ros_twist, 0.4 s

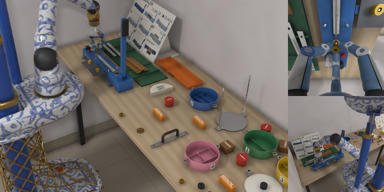R 447 309 93, -1 -1 -100, -87 50 0, 14, tips 0 -16 146, 13 7 146, -12 7 146. Base. Camera -397 -1643 1245, 42 70 -58, 86 -51 0

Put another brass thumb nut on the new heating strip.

twist: {linear: {x: -0.004, y: 0.004, z: -0.013}, angular: {x: 0.03, y: -0.05, z: 0.00}}
gripper: {position: 0.000}
thumb: {thumb_x: 0.000, thumb_y: 0.000, thumb_z: 0.000}
index: {index_x: 0.000, index_y: 0.000, index_z: 0.000}
middle: {middle_x: 0.000, middle_y: -0.003, middle_z: 0.000}
cmd_vel: {linear: {x: 0.000, y: 0.000}, angular: {z: 0.000}}
